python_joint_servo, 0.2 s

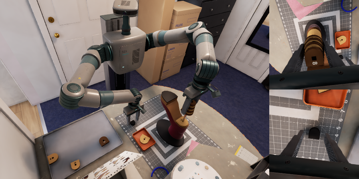R joints 100 39 -116 127 -97 70 -94, 467 -176 33, 0 0 -100, 4 -100 0, 61. L joints 121 3 -120 59 -50 85 -132, 703 8 310, 0 0 -100, 4 -100 0, 54. Torso joints 569. Base. Camera 952 -505 909, -59 40 -70, 53 85 4
right.servo_j([1.738, 0.681, -2.032, 2.224, -1.690, 1.215, -1.644])
right.gripper.move(0.061)
left.servo_j([2.109, 0.054, -2.087, 1.033, -0.870, 1.491, -2.298])
left.gripper.move(0.054)
torso.move(0.569)
base.move(0.000, 0.000, 0.000)

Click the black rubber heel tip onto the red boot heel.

right.servo_j([1.707, 0.682, -2.040, 2.211, -1.718, 1.198, -1.647])
left.servo_j([2.103, 0.059, -2.089, 1.049, -0.877, 1.476, -2.290])
left.gripper.move(0.044)
